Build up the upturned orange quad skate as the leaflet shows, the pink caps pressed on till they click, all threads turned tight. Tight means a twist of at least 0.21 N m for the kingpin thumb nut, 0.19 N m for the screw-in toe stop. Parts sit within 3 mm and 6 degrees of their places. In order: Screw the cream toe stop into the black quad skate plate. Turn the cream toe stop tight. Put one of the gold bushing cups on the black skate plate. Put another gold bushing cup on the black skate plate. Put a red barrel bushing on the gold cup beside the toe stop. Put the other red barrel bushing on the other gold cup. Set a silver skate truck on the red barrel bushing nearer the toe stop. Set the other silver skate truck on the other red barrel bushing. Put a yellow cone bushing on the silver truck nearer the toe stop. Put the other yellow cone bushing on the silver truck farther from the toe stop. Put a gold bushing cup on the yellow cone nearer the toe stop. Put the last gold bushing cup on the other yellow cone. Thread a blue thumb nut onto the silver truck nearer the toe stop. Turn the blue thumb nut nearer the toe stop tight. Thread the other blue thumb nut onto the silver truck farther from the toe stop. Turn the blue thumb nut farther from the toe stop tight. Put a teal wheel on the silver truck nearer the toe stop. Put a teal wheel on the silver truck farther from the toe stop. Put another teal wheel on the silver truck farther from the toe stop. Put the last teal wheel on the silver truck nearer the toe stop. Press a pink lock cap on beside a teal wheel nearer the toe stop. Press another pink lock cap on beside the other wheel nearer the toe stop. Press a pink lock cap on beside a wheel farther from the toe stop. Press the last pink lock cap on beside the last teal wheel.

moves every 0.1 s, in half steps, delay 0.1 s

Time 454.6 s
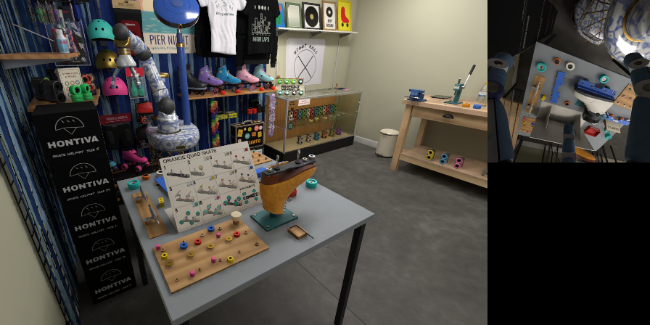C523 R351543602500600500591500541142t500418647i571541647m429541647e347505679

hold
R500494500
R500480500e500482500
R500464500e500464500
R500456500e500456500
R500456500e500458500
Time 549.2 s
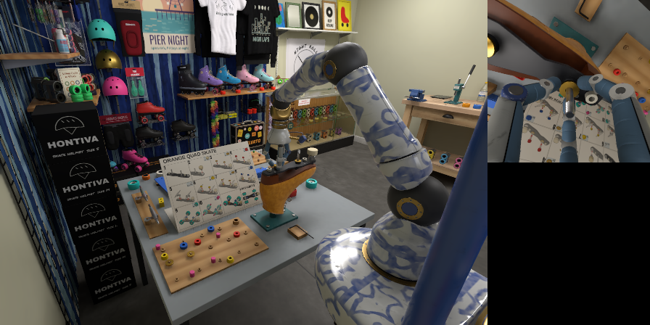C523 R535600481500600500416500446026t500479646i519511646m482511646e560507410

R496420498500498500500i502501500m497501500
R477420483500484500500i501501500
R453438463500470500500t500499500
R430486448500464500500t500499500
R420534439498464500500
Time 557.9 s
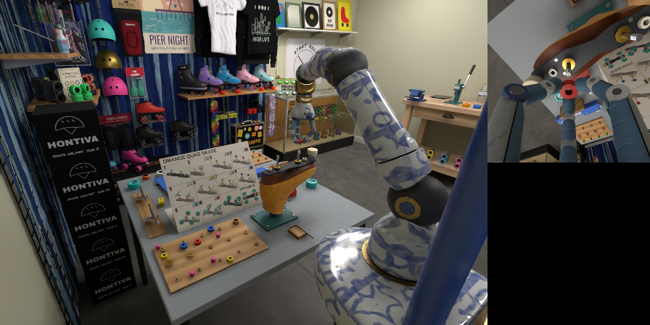C523 R559581497500600499411500545020t500482646i516509646m485509646e563510416

hold
R500516492
R500530486
R500526488
R500518496
R500514502
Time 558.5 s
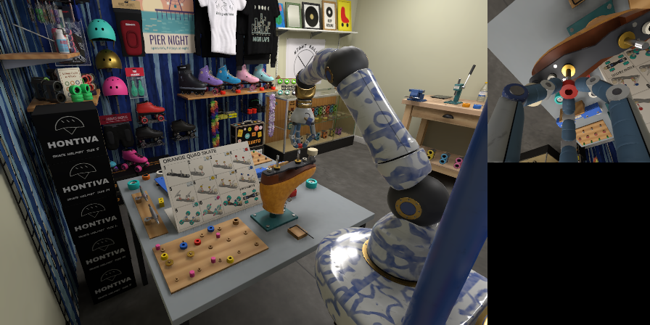C523 R559586495500600500411500545020t500482646i516509646m485509646e563509415

R500512504
R500508504
R500506504
R500506502
hold
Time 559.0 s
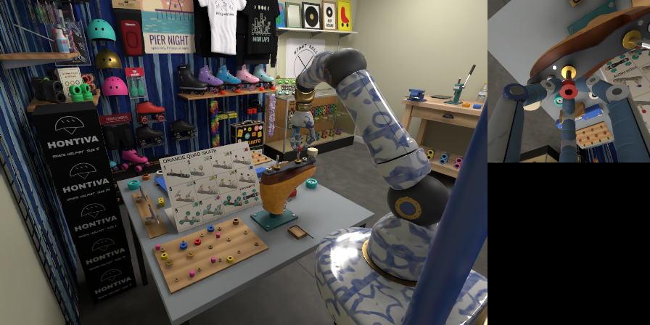C523 R559589496500600500411500545020t500482646i516509646m485509646e562510416

hold
R500500500
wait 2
R500512500
R500526500e488508502
R500530500
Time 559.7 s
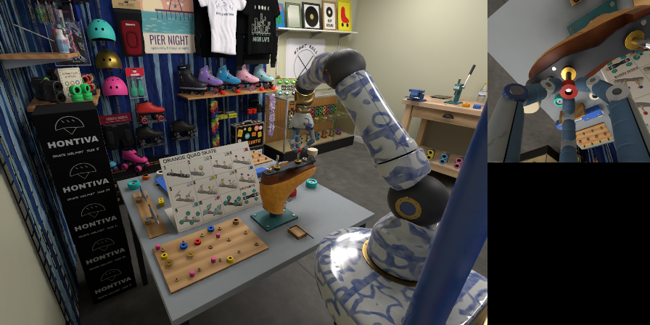C523 R559591496500600500411500545020t500482646i516509646m485509646e562510416

R500530500
R500530500
R500528500
R500520498
R500510500
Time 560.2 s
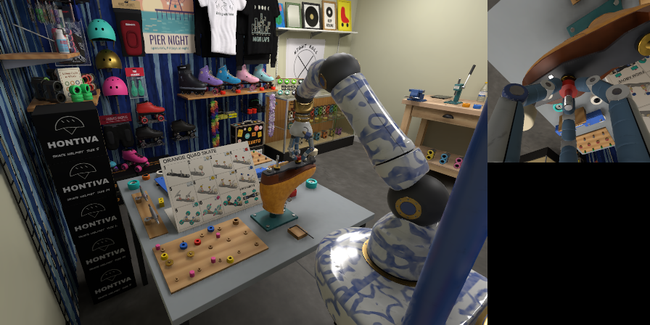C523 R559599496500600500411500545020t500482646i516509646m485509646e560513418

R500504500t500507498i488494494m511494495
hold
hold
hold
Rt500505498i491495496m508496496
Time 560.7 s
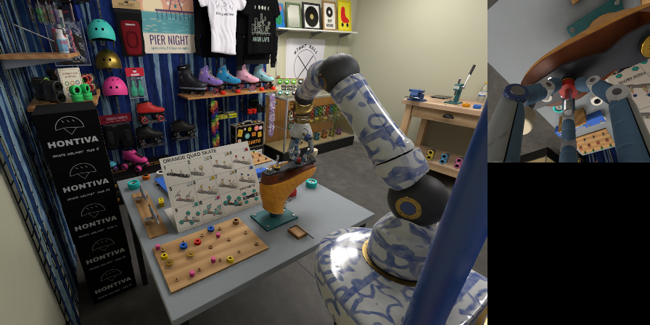C523 R559600495500600500411500545020t500482646i516509646m485509646e560513418

R500502500t500502499i497498499m503498499
R500500500t500499500i501500500m499500500
R500496500t500499500i501501500m499501500
R502480500t500498500i501501500m499501500
R500458500t500498500i502501500m498501500
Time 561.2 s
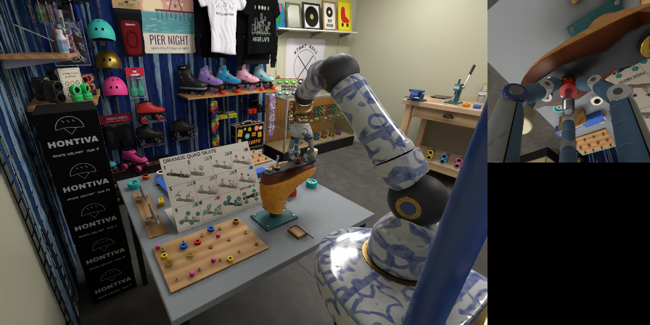C523 R559600495500600500411500545023t500480647i517509647m483509646e560513418

R498430500500496500500t500496500i504503500m496502500
R490412496500486500500t500496500m496503500
R455420481500456500500
R417442465500426500500
R394476453500418500500e479492471
